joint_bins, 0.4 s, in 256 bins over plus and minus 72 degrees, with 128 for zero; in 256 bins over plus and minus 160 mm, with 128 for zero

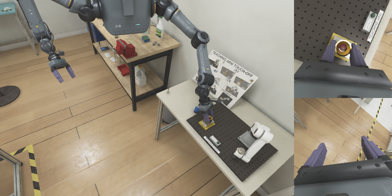R joints -9 129 -73 134 38 9 -142, 275 -445 1090, 61 34 -72, 76 -51 40, 94. L joints 57 41 -81 58 -37 -34 -58, 652 428 882, 46 28 -84, 52 -85 0, 40. Torso joints 554. Base. Camera 1140 -150 1752, -65 18 -74, 24 97 2

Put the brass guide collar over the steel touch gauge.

128 128 128 128 128 128 128 255 130 123 131 116 118 137 125 68 128 128 128 128
